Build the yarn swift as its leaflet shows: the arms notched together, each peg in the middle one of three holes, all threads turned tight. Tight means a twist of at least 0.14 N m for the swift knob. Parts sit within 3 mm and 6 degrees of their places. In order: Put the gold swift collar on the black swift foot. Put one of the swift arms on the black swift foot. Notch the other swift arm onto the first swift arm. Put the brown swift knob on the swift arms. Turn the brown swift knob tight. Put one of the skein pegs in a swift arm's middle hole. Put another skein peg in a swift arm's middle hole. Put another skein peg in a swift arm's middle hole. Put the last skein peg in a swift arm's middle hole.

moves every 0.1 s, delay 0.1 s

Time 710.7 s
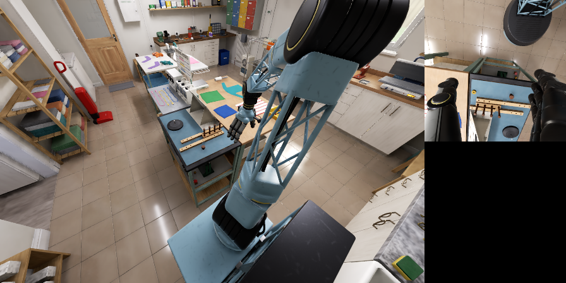C547 R545656418500600500421500439152t500408676i530590678m500590678r470590678e547516327

hold
B500500503
B500500510
B500500521
R499500500 B500500532
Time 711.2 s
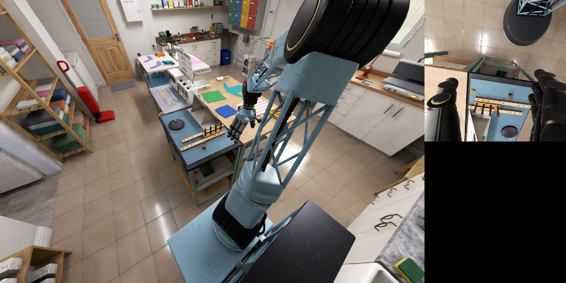C547 R545656418499600500421499439152t500408676i530590678m500590678r470590678e547516327

B500500542
R499500500 B500500550
B500500558
R499500500 B500500565
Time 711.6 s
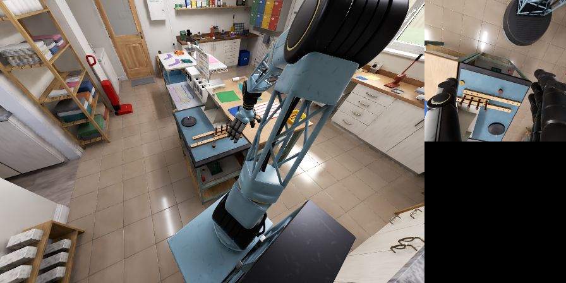C547 R545656418499600500421499439152t500408676i530590678m500590678r470590678e548516326

B500500570
R499499500 B500500574
B500500576
B500500577
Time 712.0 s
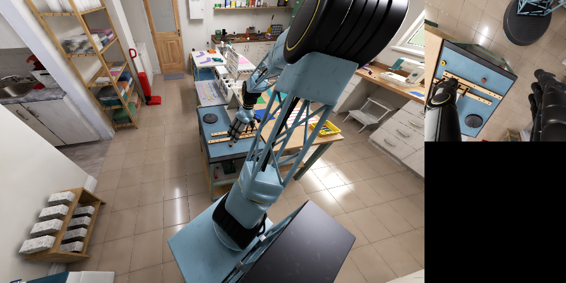C547 R545656418500600500421499439152t500408676i530590678m500590678r470590678e548516326

B500500577
B500500575
B500500570
B500500565
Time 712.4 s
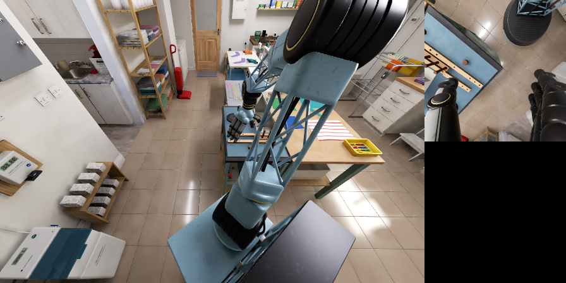C547 R545656418500600500421500439152t500408676i530590678m500590678r470590678e548516326

B500500559
B500500551
B500500542
R501500500 B500500533
